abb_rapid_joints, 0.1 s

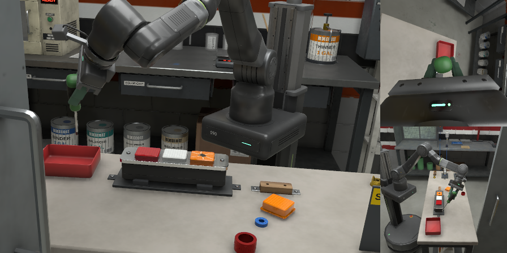R joints -11 55 48 -40 88 53, 728 -71 256, -1 -65 -76, -59 -61 53, 33. Torso joints 527. Base. Camera 1318 695 546, -75 -56 -36, -62 79 5
MoveAbsJ [-10.5,54.7,48.3,-39.5,87.6,52.8], vmax, fine, tool0;
g_MoveTo 32.7;
Set_torso [526.7];
Set_base [0.0,0.0,0.0];

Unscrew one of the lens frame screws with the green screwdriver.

MoveAbsJ [-9.6,52.2,48.9,-35.2,90.2,67.1], vmax, fine, tool0;
g_MoveTo 0.0;
Set_base [0.0,0.1,0.0];
